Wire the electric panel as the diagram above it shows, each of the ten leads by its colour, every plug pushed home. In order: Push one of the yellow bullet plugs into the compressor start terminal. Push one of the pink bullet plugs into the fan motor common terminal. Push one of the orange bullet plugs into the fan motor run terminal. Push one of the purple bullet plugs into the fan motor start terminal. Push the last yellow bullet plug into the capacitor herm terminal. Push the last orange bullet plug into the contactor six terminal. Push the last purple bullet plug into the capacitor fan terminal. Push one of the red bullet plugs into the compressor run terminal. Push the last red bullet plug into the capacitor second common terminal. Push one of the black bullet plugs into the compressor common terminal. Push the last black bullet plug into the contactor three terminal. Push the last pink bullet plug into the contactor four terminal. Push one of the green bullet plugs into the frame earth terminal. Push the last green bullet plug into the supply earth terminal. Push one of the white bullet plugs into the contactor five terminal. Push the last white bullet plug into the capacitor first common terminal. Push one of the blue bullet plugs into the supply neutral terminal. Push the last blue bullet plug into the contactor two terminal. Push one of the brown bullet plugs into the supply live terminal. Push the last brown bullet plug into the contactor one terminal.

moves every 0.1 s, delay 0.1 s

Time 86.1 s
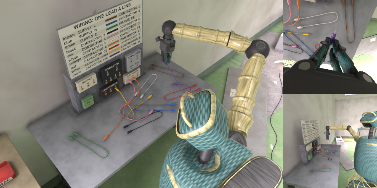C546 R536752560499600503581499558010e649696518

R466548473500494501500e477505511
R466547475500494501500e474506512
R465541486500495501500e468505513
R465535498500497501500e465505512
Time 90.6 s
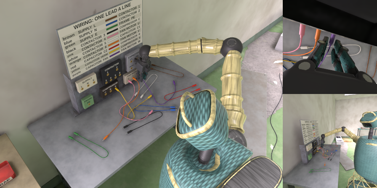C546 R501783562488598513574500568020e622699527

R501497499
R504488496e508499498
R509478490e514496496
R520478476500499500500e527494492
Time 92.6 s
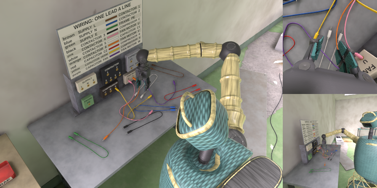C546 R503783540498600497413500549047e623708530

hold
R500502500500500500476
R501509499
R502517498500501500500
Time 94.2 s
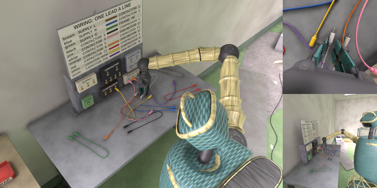C546 R504797539498600497413500550014e623713532

R499501500
R499499499
R499489499
R500475500
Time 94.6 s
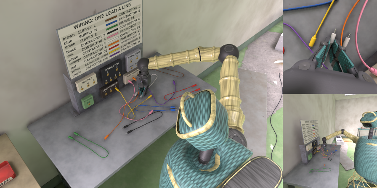C546 R504796539498600497413500550010e623713532

R501459500e506486495
R504447500e508484493
R508440501e512481491
R513436502e514480490
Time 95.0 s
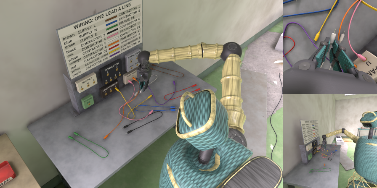C546 R505778539498600497413499550010e627706529

R515434502500499499500e514479489
R516435503e513480489
R516435503499499499500e511481489
R517434504e511480488
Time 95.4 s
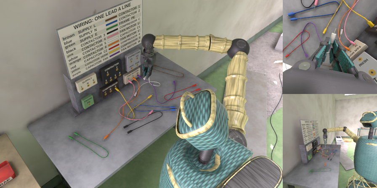C546 R511749540498600497413499549010e633697524

R518434503500499499500e508480488
R517434503500498499500e506480488
R516434503e503480489
R517434503500499499500e501480489
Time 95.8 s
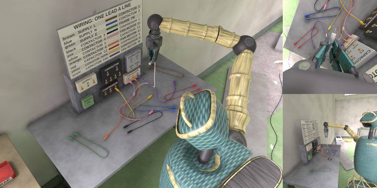C546 R519721542498600497412500547010e636689519

R517435503e499479488
R517434503501499500500e496478487
R516434503e494477487
R516434502500499499500e491476487
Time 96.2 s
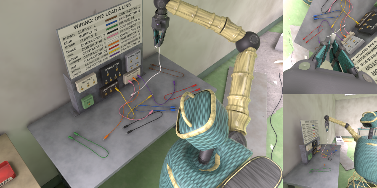C546 R527692543497600497411499546010e635680514

R514437500500498499500e490469481
R513441497e493456468
R509445484501499499500e496449458
R504449466501498500500e498451455
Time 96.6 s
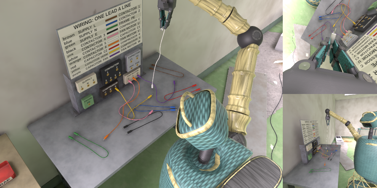C546 R533666543498600496410500544010e632663501

R497465451e503464461
R491487441500499500500e507479474
R486505438500499499500e509489484
R483515438499499500500e508493488
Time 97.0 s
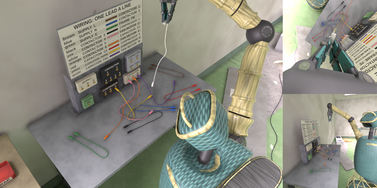C546 R530656518499600498409500542010e634652488

R482521437499499500500e507494490
R483525438499499500500e505495491
R483530440499498500500
R484534442
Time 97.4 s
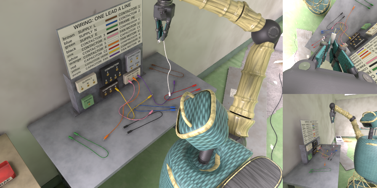C546 R522666491499600498408500540010e636649484

R485538446e498504506
R486544451e496509514
R491553466498503501500e496517524
R497559483498507501500e502522527
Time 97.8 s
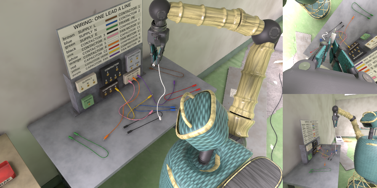C546 R516685471499600498409500541010e635651488

R503559504499510501500e509523523
R509555524499511501500
R513551536499512500500
R515547542500513500500
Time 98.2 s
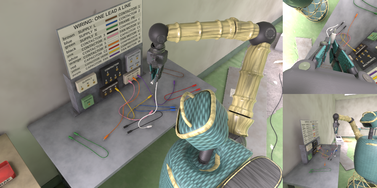C546 R520709479498600497417500555010e641661496

R515544544501513500500
R514543544501513500500e519527516
R515543545501513500500
R515544546501513500500
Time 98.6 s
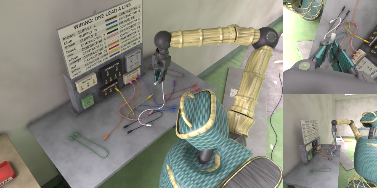C546 R526726496498600497427500569010e649672502

R516543545501513500500
R515543544501513500500
R515543544501513500500e513527512
R515543545501512500500
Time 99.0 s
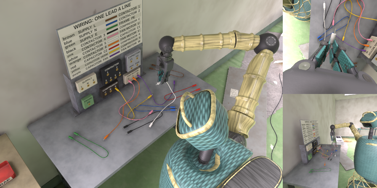C546 R533745515497600498442500581010e656684507

R515543546501512500500
R515543545501513500500
R514543545501513500500e507523509
R515544545501513500500e504520508
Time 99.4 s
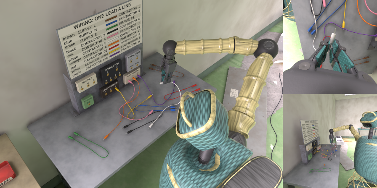C546 R540764534497600498458500591010e660694511

R515544545501513500500e501513506
R514543543501512500500e499512507
R510540533501510500500e497513508
R506537519501506500500e497512507
